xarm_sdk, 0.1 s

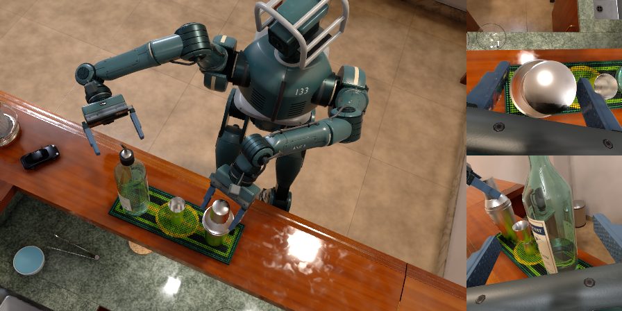R 480 -394 1263, 75 63 -17, 65 -76 1, 110. L 601 -94 1238, 52 -24 -82, -41 -91 1, 78. Base. Camera 1052 -77 2335, -50 -1 -87, -21 97 11
right.set_servo_cartesian([479.8, -394.2, 1262.5, 177.0, -80.1, 43.1])
right.set_gripper_position(846)
left.set_servo_cartesian([600.8, -94.2, 1238.2, 179.3, -35.2, -23.9])
left.set_gripper_position(606)
base.move(0.0, 0.0, 0.0)

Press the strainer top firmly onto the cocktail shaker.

right.set_servo_cartesian([479.8, -394.2, 1262.4, 177.0, -80.1, 43.2])
left.set_servo_cartesian([600.4, -93.9, 1238.5, 179.2, -35.2, -23.8])
base.move(-0.1, 0.0, 0.0)
